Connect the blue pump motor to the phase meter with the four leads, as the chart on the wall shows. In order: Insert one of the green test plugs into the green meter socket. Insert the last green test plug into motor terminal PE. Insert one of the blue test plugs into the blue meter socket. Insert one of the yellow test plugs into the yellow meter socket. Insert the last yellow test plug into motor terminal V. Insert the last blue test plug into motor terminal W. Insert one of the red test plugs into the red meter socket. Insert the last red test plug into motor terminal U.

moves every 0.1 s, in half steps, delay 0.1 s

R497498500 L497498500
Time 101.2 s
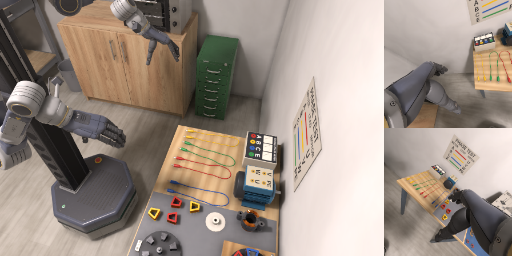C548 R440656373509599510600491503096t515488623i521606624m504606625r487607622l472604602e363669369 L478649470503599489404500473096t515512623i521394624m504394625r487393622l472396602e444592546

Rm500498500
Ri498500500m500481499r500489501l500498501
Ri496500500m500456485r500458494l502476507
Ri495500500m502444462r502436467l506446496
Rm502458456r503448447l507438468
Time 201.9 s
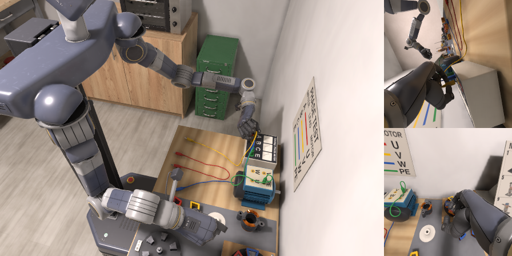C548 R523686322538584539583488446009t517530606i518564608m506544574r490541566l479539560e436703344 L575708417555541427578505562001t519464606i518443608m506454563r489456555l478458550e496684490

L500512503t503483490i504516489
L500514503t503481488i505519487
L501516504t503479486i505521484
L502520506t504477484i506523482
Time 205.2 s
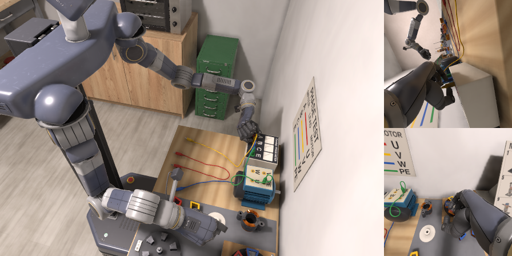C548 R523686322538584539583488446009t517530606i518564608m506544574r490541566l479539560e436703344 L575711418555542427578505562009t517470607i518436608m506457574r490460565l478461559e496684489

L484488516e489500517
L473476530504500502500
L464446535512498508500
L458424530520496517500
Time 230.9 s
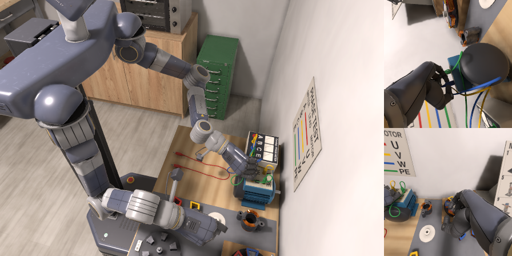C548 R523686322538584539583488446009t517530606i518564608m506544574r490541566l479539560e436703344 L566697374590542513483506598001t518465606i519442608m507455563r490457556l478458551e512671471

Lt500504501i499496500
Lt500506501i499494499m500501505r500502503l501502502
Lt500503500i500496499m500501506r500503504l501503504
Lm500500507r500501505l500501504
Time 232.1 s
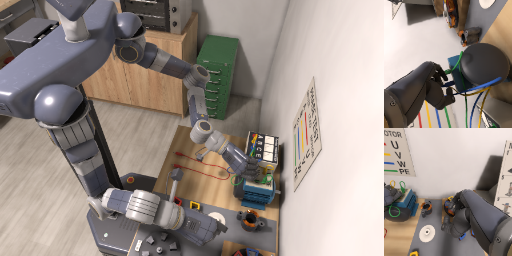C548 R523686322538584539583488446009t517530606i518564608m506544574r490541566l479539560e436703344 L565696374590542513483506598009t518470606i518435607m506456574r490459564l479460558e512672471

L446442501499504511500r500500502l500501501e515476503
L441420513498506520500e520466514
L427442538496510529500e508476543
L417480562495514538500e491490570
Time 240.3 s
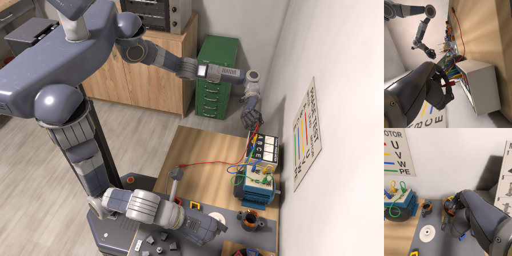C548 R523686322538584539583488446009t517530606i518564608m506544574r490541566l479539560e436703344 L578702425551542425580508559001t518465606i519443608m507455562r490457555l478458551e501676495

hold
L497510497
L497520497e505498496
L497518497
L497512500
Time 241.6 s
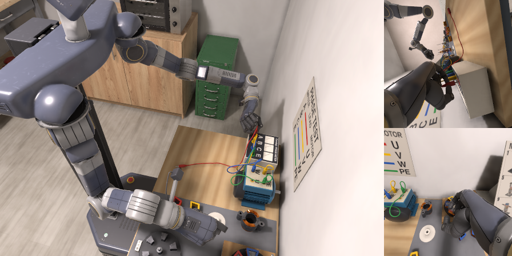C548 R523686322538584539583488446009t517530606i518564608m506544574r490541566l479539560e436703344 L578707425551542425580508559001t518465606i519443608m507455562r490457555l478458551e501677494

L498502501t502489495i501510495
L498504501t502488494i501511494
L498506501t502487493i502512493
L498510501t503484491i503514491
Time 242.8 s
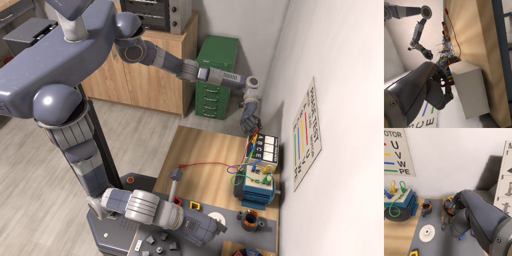C548 R523686321538584539583488446009t517530606i518564608m506544574r490541566l479539560e436703344 L578711425551541425580508559000t517463605i518443608m507455562r490457555l478458551e502677491

L500522506t504477484e499510483
Le499504490
L500516506
L498510504
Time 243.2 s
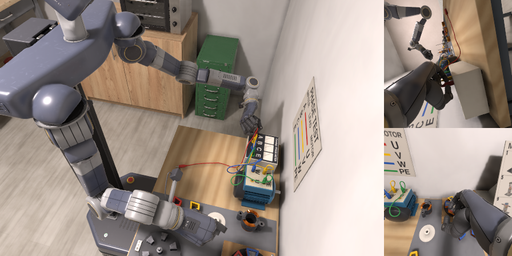C548 R523686321538584539583488446009t517530606i518564608m506544574r490541566l479539560e436702344 L578711425551541425580508559000t517463605i518442608m507455562r490457555l478458551e502678490

L497502503
L493496501
L493494501
hold
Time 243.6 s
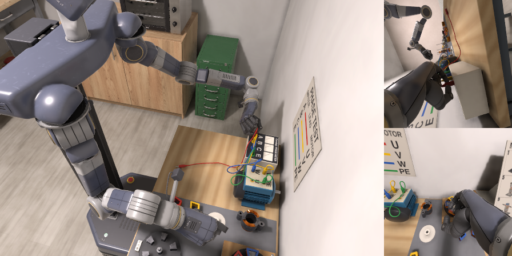C548 R524686322537584539583488446009t517530606i518564608m506544574r490541566l479539560e436703344 L578711425551542426580508560000t517464606i518443608m507455562r490457555l478458551e501679490

hold
hold
Lt502481488i504519487
Lt501493496i502507496
Lt500501500i500499500
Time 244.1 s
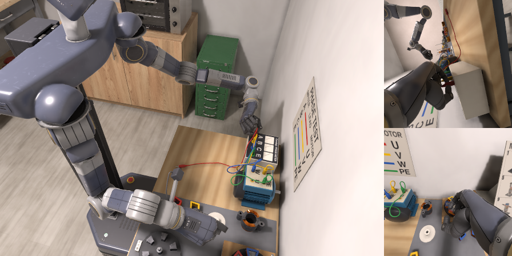C548 R523686322538584539583488446009t517530606i518564608m506544574r490541566l479539560e436703344 L578710425551542425580507559000t517464606i519443608m507455562r490457555l478458551e500679490

Lt500502500i499498500
Lt500503500i499496500
Lt500504501i499496500
Lt500506500i499495499m500501505r500502504l500502504
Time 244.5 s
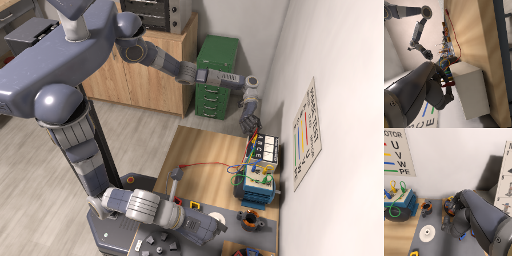C548 R523686322538584539583488446009t517530606i518564608m506544574r490541566l479539560e436703344 L578710425551542425580508559004t517467606i518440608m507455562r490457555l478458551e500679491

Lt500503500m500502507r500501503l500501503
Lm500501509r500502507l501502506
Lr500501504l500501503
Lm499500505l500500503
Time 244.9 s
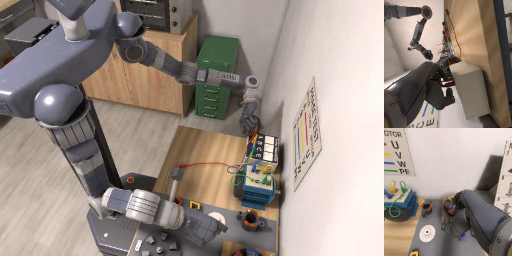C548 R523686322538584539583488446009t517530606i518564608m506544574r490541566l479539560e436703344 L578710425551542425580508559010t517471607i518436608m507457570r490459561l478460555e500679491

L498500501r500500502l500500502
hold
L497500500r500500502
L494498502r500500502l501500501
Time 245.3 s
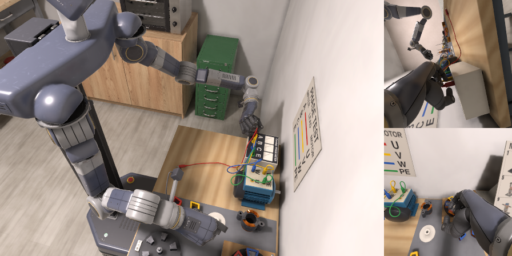C548 R523686322538584539583488446009t517530606i518564608m506544574r490541566l479539560e436703344 L578710425551542425580508559009t517471606i518435608m506457574r490459564l478460558e500679490

L484488516
L473474530503498503500r500500502l500500501
L473442530508494506500l500501501
L476414512515488511500
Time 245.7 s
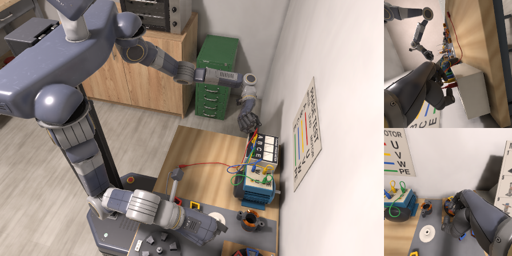C548 R523686322537584539583488446009t517530606i518564608m506544574r490541566l479539560e436703344 L574706430552544427579508561009t517471606i518435608m506457574r490459566l479460559e495681496

L471418469524482519500e495488528
L462440430529478525500e510482515
L444464421531474531500
L426484431534470537500
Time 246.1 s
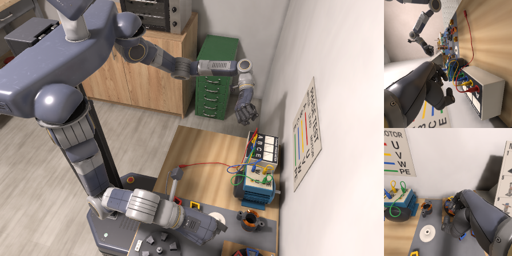C548 R523686322538584539583488446009t517530606i518564608m506544574r490541566l479539560e436703344 L567692422553565445569506573009t517471606i518435608m506457574r490459566l479461560e496678500

L417498442532468541500
L416504450528468542500
L417512457525470545500e524482491
L419520463523468546500e522484486
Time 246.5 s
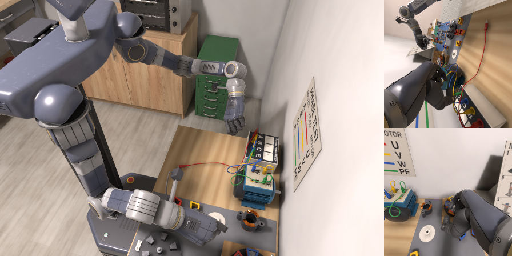C548 R523686322538584539583488446009t517530606i518564608m506544574r490541566l479539560e436703344 L549693411539589474548505588009t517471606i518435608m506457574r490459566l479461560e500675499

L422528469522468547500e517494480
L424532472518468550500
L425538477514468551500
L426544481511468551500
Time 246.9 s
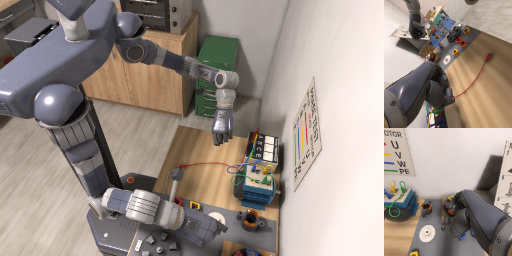C548 R523686322537584539583488446009t517530606i518564608m506544574r490541566l479539560e436703344 L532700405507600495524503597009t517471606i518435608m506457574r490459566l479461560e502676494

L429552484508466550500
L430558486504466551500e459542492
L430566488501468551500e445550497
L433572491499470545500e434554496
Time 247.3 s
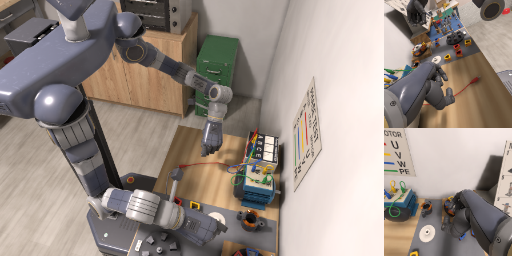C548 R523686322538584539583488446009t517530606i518564608m506544574r490541566l479539560e436703344 L514712401469595498498501600009t517471606i518435608m506457574r490459566l479461560e492685492

L450564493499480533500e440544493
L469548497499490517500e458528494
L484526500500496506500
L494508500
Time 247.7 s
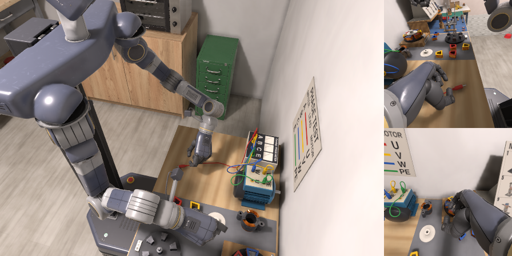C548 R523686322538584539583488446009t517530606i518564608m506544574r490541566l479539560e436703344 L504725400451587492484500599009t517471606i518435608m506457574r490459566l479461560e482693491

hold
L498500501500500500500
L497500503
L490506501
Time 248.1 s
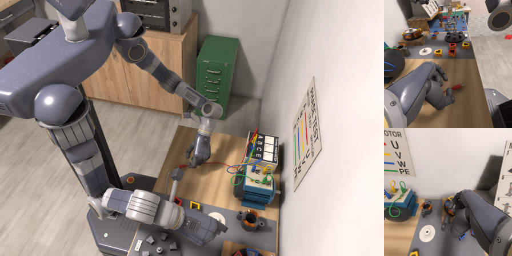C548 R523686322538584539583488446009t517530606i518564608m506544574r490541566l479539560e436703344 L504725399450586492484500599009t517471606i518435608m506457574r490459566l479461560e482693491

L480516498500502500500
L475528498500504500500
L475538498500504500500
L483536499
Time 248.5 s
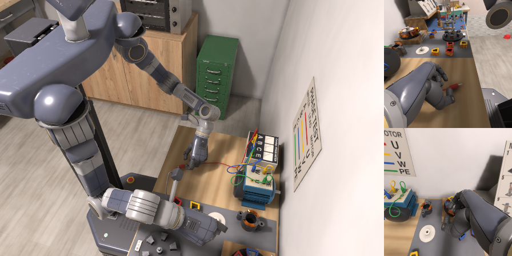C548 R523686322538584539583488446009t517530606i518564608m506544574r490541566l479539560e436703344 L500730399450586493486500599009t517471606i518435608m506457574r490459566l479461560e478695490

L494526500
L498514501
hold
hold
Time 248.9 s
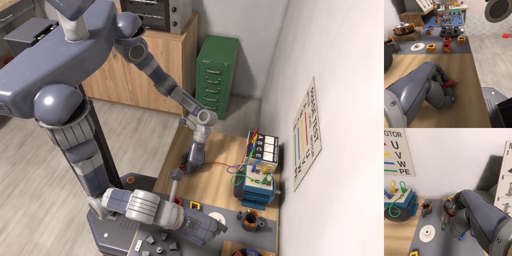C548 R523686322538584539583488446009t517530606i518564608m506544574r490541566l479539560e436703344 L499734399450586493486500599009t518471606i518435607m506457574r490459566l479461560e477696490

hold
Lt500495500i501505500
hold
hold
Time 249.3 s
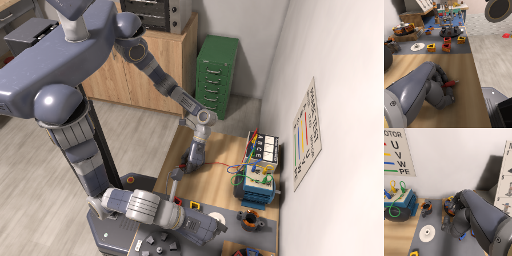C548 R523686322538584539583488446009t517530606i518564608m506544574r490541566l479539560e436703344 L499734399450586493486500599005t518468606i518438608m506457574r490459566l479461560e477696490

Li500505500
hold
Lt499498500i500505500
L498502501502502499500t500498498i501504498r500500499
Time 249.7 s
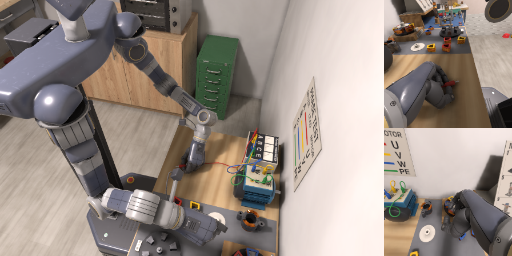C548 R523686322538584539583488446009t517530606i518564608m506544574r490541566l479539560e436703344 L499734399450586493486500599002t518466606i518441608m506457574r490459566l479461560e477696490

Lt501489494i503512493m500500498r500500497l500499498
L497502503500500500500t502481489i504518488m501500497l501500497
Lr500500497l501499497
L498498501t502481489i501517489m500500497r500500497l501499497
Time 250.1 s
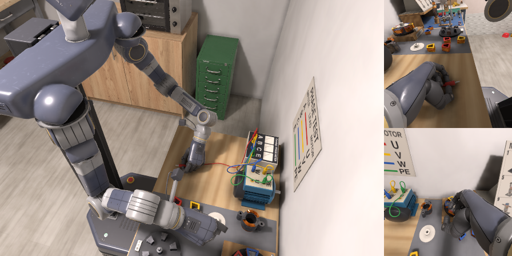C548 R523686322538584539583488446009t517530606i518564608m506544574r490541566l479539560e436703344 L499735399450587493487500599000t517465605i520443607m507457571r490459563l479461557e477696490

L498492501t503481488i503518488m500500497
L498482501t502482490i503517490m500500497r500500497l500500498
L498474501t502487493i503513493m500500497r500500497l500500498
L498468501t501491496i502509495m500500497l500500498
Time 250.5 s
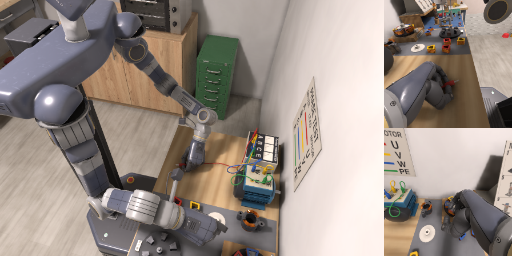C548 R523686322538584539583488446009t517530606i518564608m506544574r490541566l479539560e436703344 L499731399450587493487500599000t518464606i519444608m507457568r491459560l479460554e477696490

L498464501t501492496m500500497r500499497l500499498e519488507
L498470501m500500497l500499498
Lm500499498
L497496500m500499498r499499499l500499499
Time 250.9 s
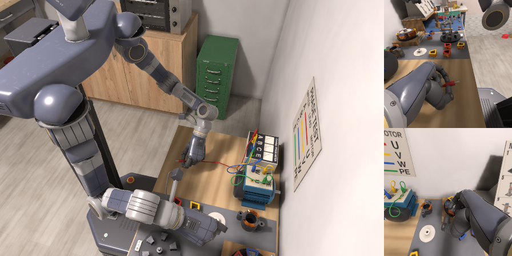C548 R523686322538584539583488446009t517530606i518564608m506544574r490541566l479539560e436703344 L499726399450587493487500599000t518465606i521444608m507457564r491459557l479459552e480694491

hold
hold
L503476500500498497500
L510450497502496490500
L525426489503492476500
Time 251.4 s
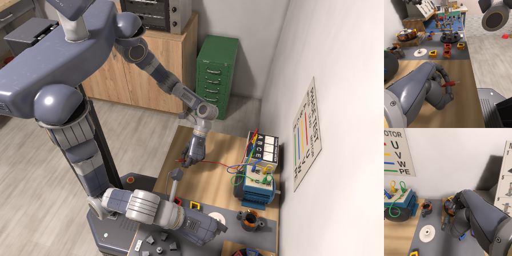C548 R523686322538584539583488446009t517530606i518564608m506544574r490541566l479539560e436703344 L500722399452587493486500599000t518465606i521444608m507456563r490458557l478458551e482693492

L537408482504488465500
L549402477507484455500
L558406472510482447500t502491495m500499500r500499499
L562412468512480443500t502489494i500510494e589430469
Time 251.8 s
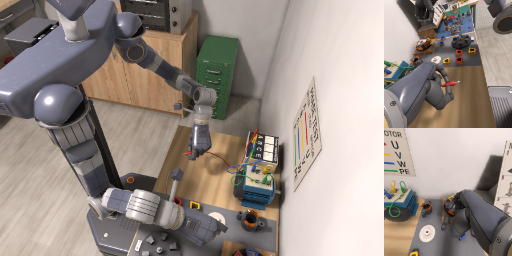C548 R523686322538584539583488446009t517530606i518564608m506544574r490541566l479539560e436703344 L510703394480598495476500597000t518465606i521444608m507456563r490458557l478458551e497683490

L564418467513480444500t502487492i500512492e586424456
L565428466516480445500t502485491i501514491e576426441
L567438462519478445500t502483490i502516489e567426428
L569448460520478446500t503481488i500517487e554428421
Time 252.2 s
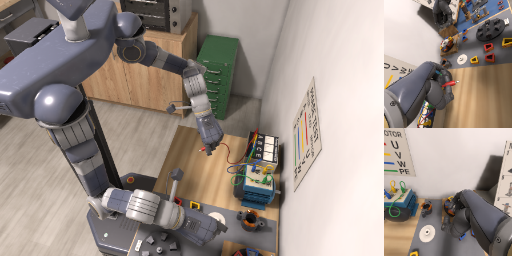C548 R523686322538584539583488446009t517530606i518564608m506544574r490541566l479539560e436703344 L527686387523597506462503593001t518465606i522444608m506455563r490457556l478458551e515666477

L572458458523478447500t503480488i502518487e541434418
L575470455526478447500e529438413
L577480451527478448500e515446406
L578492447530478449500e501456399
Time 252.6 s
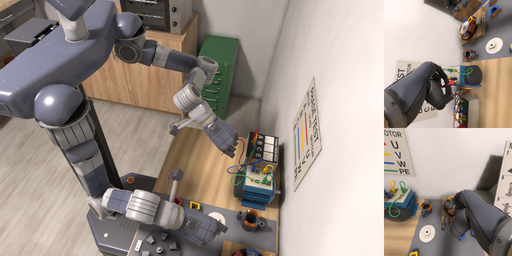C548 R523686322538584539583488446009t517530606i518564608m506544574r490541566l479539560e436703344 L545677378555578529448505586000t518464606i519444607m506455563r490457556l478458551e521652457

L575508447531478450500e488470395
L564536449528480458500e474492401
L549562459523484468500e465514415
L529568481513492481500e473526452
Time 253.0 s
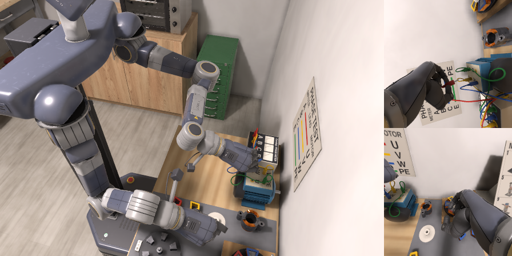C548 R523686321538584539583488446009t517530606i518564608m506544574r490541566l479539560e436703344 L560679366570548552437507577000t518464606i519444607m506455563r490457556l478458551e516649435

L514558504
L506536510t503483490i504516489
L502514509t503487493i503513492m500500499r500499499l500500499
Lt502491496i502509495
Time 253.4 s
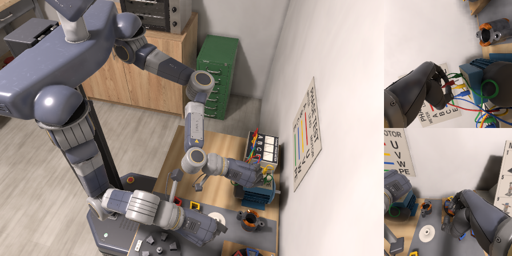C548 R523686322538584539583488446009t517530606i518564608m506544574r490541566l479539560e436703344 L564688365572542556436508576000t518464606i519444607m507455563r490457556l478458551e514653434

Lt501492496i501508496
Li502508495
hold
L500500506
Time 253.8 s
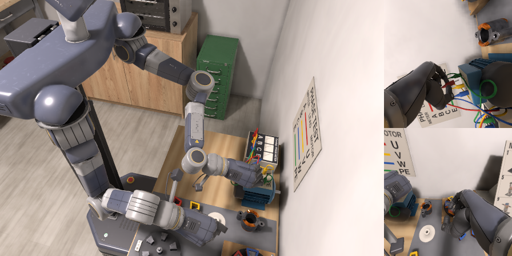C548 R523686321538584539583488446009t517530606i518564608m506544574r490541566l479539560e436703344 L563689365572542556436508576001t519465606i519444608m507455562r490456555l478458550e514653434

L500500506
hold
hold
L497506500505500503500
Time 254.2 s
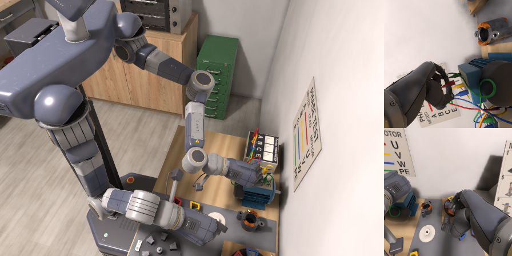C548 R523686321538584539583488446009t517530606i518564608m506544574r490541566l479539560e436703344 L564689365572542556436508576001t519465606i520443608m507455562r490456555l478458550e514653434

L496514498511500507500
L496514498
L496512501
L498508507
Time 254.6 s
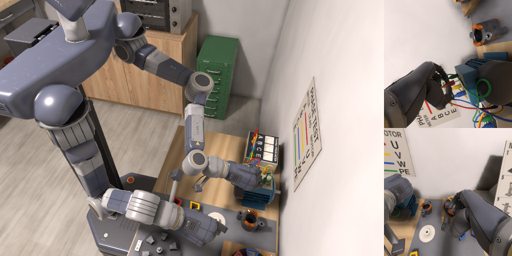C548 R523686321538584539583488446009t517530606i518564608m506544574r490541566l479539560e436703344 L563692365570542558436502577001t519465606i520443608m507455562r490456555l478458550e513654432

L501502510
L500498516
L500498518
L500498521
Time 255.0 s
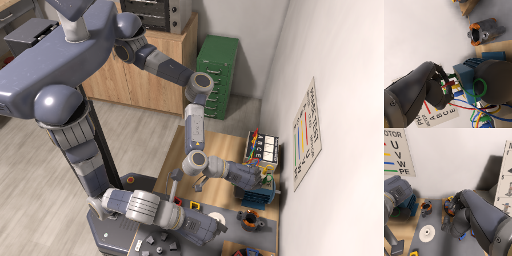C548 R523686321538584539583488446009t517530606i518564608m506544574r490541566l479539560e436703344 L563693367570542558436502577001t519465606i520443608m507455562r490456555l478458550e514654435

L500498521
L500498521
L498498520
hold
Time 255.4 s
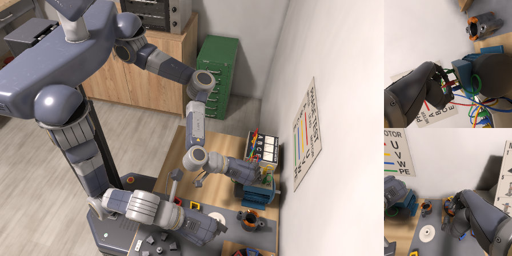C548 R523686321538584539583488446009t517530606i518564608m506544574r490541566l479539560e436703344 L564693371570542557436502577001t519465606i520443608m507455562r490456555l478458550e516655439

hold
L498498491
L499496480
L499494474
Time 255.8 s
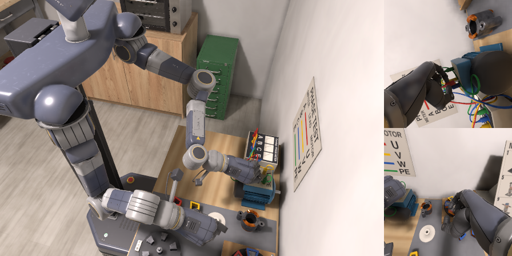C548 R523686321538584539583488446009t517530606i518564608m506544574r490541566l479539560e436703344 L564693370570542558436502577001t519465606i520443608m507455562r490456555l478458550e515655437

L501494476
L501494486
Le499492493
hold
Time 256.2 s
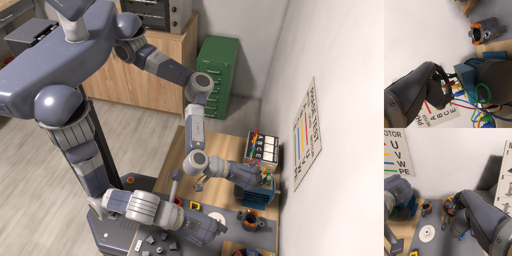C548 R523686321538584539583488446009t517530606i518564608m506544574r490541566l479539560e436703344 L564692365570542558436502577001t519465606i520443608m507455562r490456555l478458550e514654433

hold
hold
hold
L498504501
L498508501
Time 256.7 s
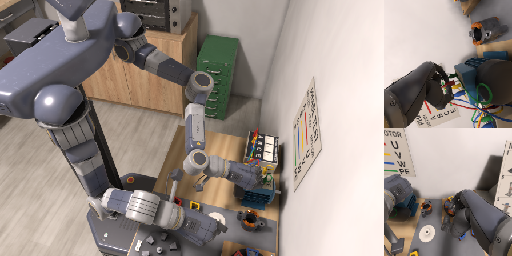C548 R523686321538584539583488446009t517530606i518564608m506544574r490541566l479539560e436703344 L564692366570542558436502577001t519465606i520443608m507455562r490456555l478458550e514654433

L498508504
L497504503
L498502501
L497502500
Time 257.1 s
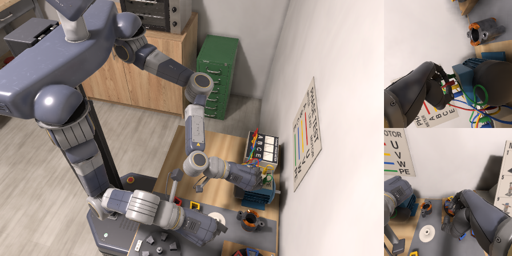C548 R523686321538584539583488446009t517530606i518564608m506544574r490541566l479539560e436703344 L564693366570542558436502577001t519465606i520443608m507455562r490456555l478458550e513654433

L494502500
hold
L497502503t501490495i501511493m500500501r500500501l500500501
L497502503t502488494i502513491
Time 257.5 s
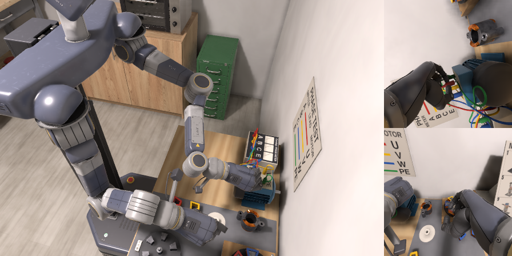C548 R523686321538584539583488446009t517530606i518564608m506544574r490541566l479539560e436703344 L564694365570542558436502577001t518465606i519443608m507455562r490456555l478458550e513654432

Lt502486492i503515490
Lt503484491i504516489
Lt503479487i505520485l501500500
L497502503t504477485i506522482
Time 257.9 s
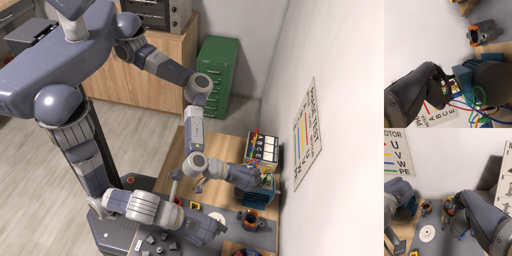C548 R523686321538584539583488446009t517530606i518564608m506544574r490541566l479539560e436703344 L563694365570542558436502577000t518465606i519443608m507455563r490456556l478458551e513655432

L497504503t504475484i506524481
L497508503
L497510503
L497512503t504475483i506524480
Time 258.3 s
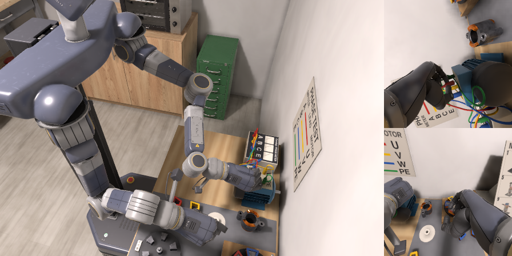C548 R523686321538584539583488446009t517530606i518564608m506544574r490541566l479539560e436703344 L563694365570542558436502577000t518464606i518443608m507455563r490456556l478458551e513655432

L498510504
L497510505
L497512505
hold
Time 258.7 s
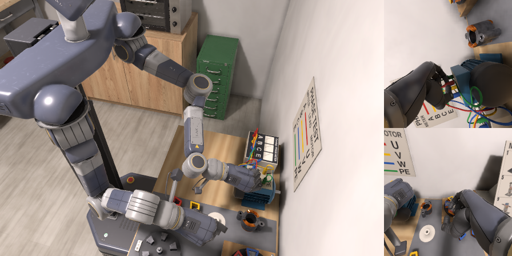C548 R523686321538584539583488446009t517530606i518564608m506544574r490541566l479539560e436703344 L563695365571542557436503577000t517464606i518443608m507455563r490456556l478458551e513655432

hold
hold
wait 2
L497510505
L497512505
